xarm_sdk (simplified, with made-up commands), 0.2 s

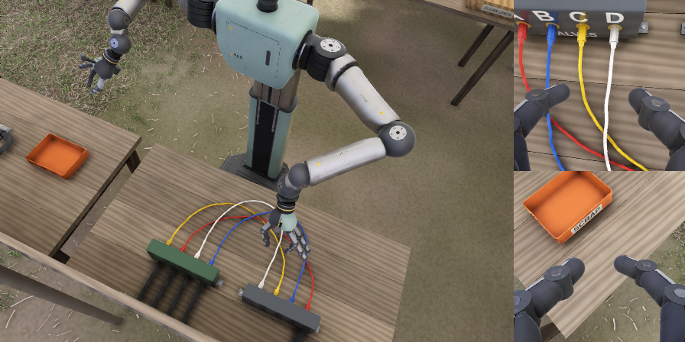R 399 -582 1108, 58 -41 -71, -57 -82 1, 25, tips 0 -22 145, 23 102 129, 0 21 147, -23 101 131. L 571 366 1036, 54 20 -82, 12 -98 -15, 50, tips 0 35 145, 23 -101 131, 0 -33 146, -23 -101 131. Base. Camera 949 424 2148, -46 -20 -86, -49 87 6
right.set_servo_cartesian([399.4, -582.1, 1107.6, 179.1, -44.8, -34.0])
right.set_gripper_position(168)
right.move_thumb(0.0, -22.1, 144.9)
right.move_index(23.0, 102.2, 129.3)
right.move_middle(0.0, 20.5, 146.9)
right.move_ring(-23.0, 100.8, 130.8)
left.set_servo_cartesian([571.3, 366.4, 1035.7, -169.4, -33.4, 1.4])
left.set_gripper_position(339)
left.move_thumb(0.0, 34.8, 144.8)
left.move_index(23.0, -100.9, 130.8)
left.move_middle(0.0, -33.3, 146.5)
left.move_ring(-23.0, -100.7, 130.9)
base.move(0.0, 0.0, 0.0)

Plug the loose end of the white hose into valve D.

finish()
